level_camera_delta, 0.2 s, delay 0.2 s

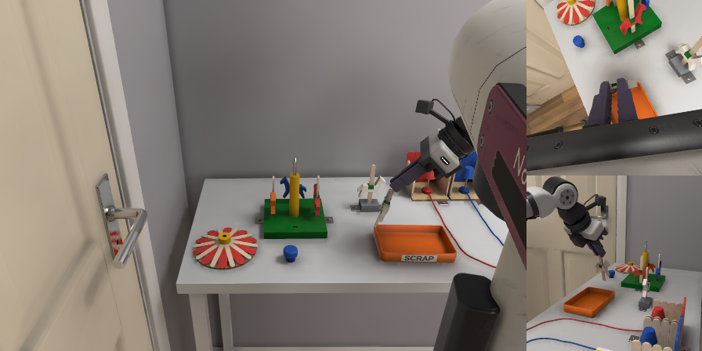R 257 428 741, -65 74 15, 31 7 95, 9. Camera 1383, -1 48 88, 100 2 0

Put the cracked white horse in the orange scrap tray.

R530514493510483509499
